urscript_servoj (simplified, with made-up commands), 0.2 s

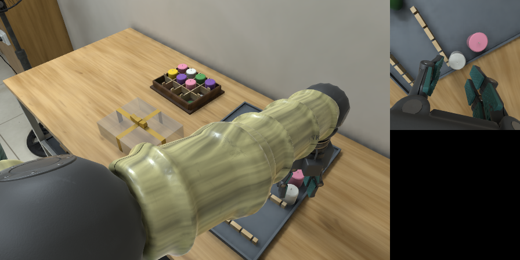R joints 142 56 20 93 -62 -68 -40, 727 -560 89, 0 1 -100, 82 -58 -1, 54. Torso joints 540. Base. Camera 307 -778 675, 40 60 -69, 81 -58 -3
servoj([2.4819, 0.9739, 0.3503, 1.6243, -1.0888, -1.1884, -0.7010])
rq_move(133)
set_torso([0.540])
set_base([0.000, 0.000, 0.0000])

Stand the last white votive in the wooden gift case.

servoj([2.4766, 0.9745, 0.3441, 1.6251, -1.0963, -1.1781, -0.6998])
